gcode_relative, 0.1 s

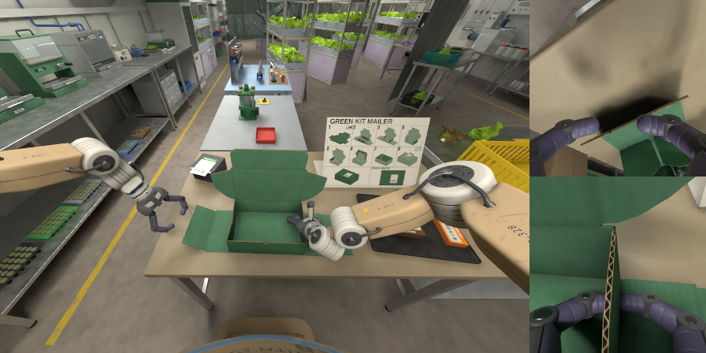R 481 -132 7, 75 10 -66, 5 -99 -9, 0, tips 0 -7 129, 0 8 130. L 433 298 58, -5 -42 -91, 88 -45 16, 35, tips 0 26 130, 0 -26 131. Base. Head 0 44. Camera 102 1 595, 72 0 -70, 0 -100 0

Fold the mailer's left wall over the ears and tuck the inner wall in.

T2 G91 G1 X-0.3 Y0.6 Z-0.7 A-0.3 B0.6 C0.6 S35.0
